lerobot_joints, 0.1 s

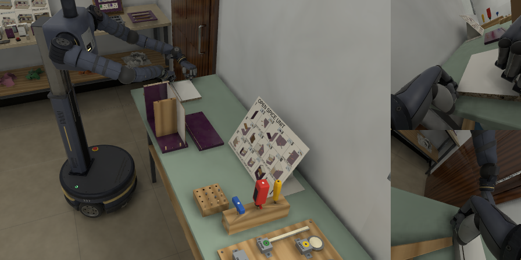R joints 67 -2 -105 63 76 -20 -22, 520 206 873, 27 14 -95, 2 99 16, 0, tips 21 43 81, 19 39 121, 6 43 74, -10 40 66, -22 38 59. L joints 35 39 -39 57 113 -39 -60, 645 275 873, 18 -41 -89, -80 46 -38, 0, tips 21 -44 80, 16 -55 126, 6 -43 75, -10 -40 66, -22 -39 60. Torso joints 797. Base. Camera 889 -1740 2086, -8 78 -63, 99 11 1
{"right_j1.pos": 67.3, "right_j2.pos": -2.4, "right_j3.pos": -104.8, "right_j4.pos": 63.2, "right_j5.pos": 76.1, "right_j6.pos": -20.1, "right_j7.pos": -22.3, "right_grip.pos": 0, "right_thumb_x.pos": 21.1, "right_thumb_y.pos": 42.6, "right_thumb_z.pos": 80.7, "right_index_x.pos": 18.7, "right_index_y.pos": 39.3, "right_index_z.pos": 121.3, "right_middle_x.pos": 5.8, "right_middle_y.pos": 43.5, "right_middle_z.pos": 74.3, "right_ring_x.pos": -10.3, "right_ring_y.pos": 39.9, "right_ring_z.pos": 65.8, "right_little_x.pos": -22.3, "right_little_y.pos": 38.3, "right_little_z.pos": 59.3, "left_j1.pos": 35.4, "left_j2.pos": 38.9, "left_j3.pos": -39.5, "left_j4.pos": 57.0, "left_j5.pos": 113.2, "left_j6.pos": -39.5, "left_j7.pos": -60.0, "left_grip.pos": 0, "left_thumb_x.pos": 20.9, "left_thumb_y.pos": -43.9, "left_thumb_z.pos": 80.4, "left_index_x.pos": 16.1, "left_index_y.pos": -54.6, "left_index_z.pos": 126.4, "left_middle_x.pos": 6.5, "left_middle_y.pos": -43.4, "left_middle_z.pos": 74.7, "left_ring_x.pos": -9.5, "left_ring_y.pos": -40.1, "left_ring_z.pos": 66.5, "left_little_x.pos": -22.2, "left_little_y.pos": -38.8, "left_little_z.pos": 59.8, "t1.pos": 797.2, "forward.pos": 0.0, "left.pos": 0.0, "turn_left.pos": 0.0}

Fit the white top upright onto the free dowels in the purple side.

{"right_j1.pos": 67.4, "right_j2.pos": -2.1, "right_j3.pos": -103.8, "right_j4.pos": 63.6, "right_j5.pos": 75.0, "right_j6.pos": -20.7, "right_j7.pos": -22.0, "right_grip.pos": 0, "right_thumb_x.pos": 21.2, "right_thumb_y.pos": 43.7, "right_thumb_z.pos": 79.8, "right_index_x.pos": 16.7, "right_index_y.pos": 48.9, "right_index_z.pos": 124.8, "right_middle_x.pos": 6.2, "right_middle_y.pos": 42.9, "right_middle_z.pos": 75.0, "right_ring_x.pos": -10.3, "right_ring_y.pos": 39.9, "right_ring_z.pos": 65.7, "right_little_x.pos": -22.3, "right_little_y.pos": 38.3, "right_little_z.pos": 59.2, "left_j1.pos": 35.1, "left_j2.pos": 39.6, "left_j3.pos": -40.0, "left_j4.pos": 59.0, "left_j5.pos": 112.8, "left_j6.pos": -39.3, "left_j7.pos": -58.5, "left_grip.pos": 0, "left_thumb_x.pos": 20.9, "left_thumb_y.pos": -43.9, "left_thumb_z.pos": 80.4, "left_index_x.pos": 17.0, "left_index_y.pos": -47.2, "left_index_z.pos": 124.6, "left_middle_x.pos": 6.5, "left_middle_y.pos": -43.3, "left_middle_z.pos": 74.6, "left_ring_x.pos": -9.5, "left_ring_y.pos": -40.1, "left_ring_z.pos": 66.4, "left_little_x.pos": -22.7, "left_little_y.pos": -38.6, "left_little_z.pos": 60.2, "t1.pos": 797.2, "forward.pos": 0.0, "left.pos": 0.0, "turn_left.pos": 0.0}
